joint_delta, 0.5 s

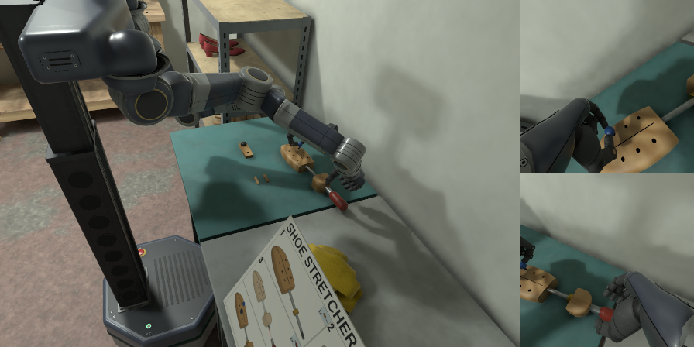R joints -16 75 102 64 -45 -76 -56, 601 -236 888, -18 39 -90, 98 10 -16, 41, tips 15 18 124, 21 74 125, 4 75 125, -13 75 121, -28 77 110. L joints -21 34 -7 66 -17 -69 36, 599 18 851, 0 0 -100, -99 -11 0, 5, tips 18 -32 107, 18 -60 108, 6 -45 62, -10 -42 56, -22 -42 51. Torso joints 625. Base. Camera 89 -847 1556, 29 70 -65, 94 -35 4

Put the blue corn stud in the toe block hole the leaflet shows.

R500500500500500500500501t500499500i500501500m500500500r500500500l500500500 L499496500496498507504495t500496497i501507497m500501500r500500500l501501501 B500500500
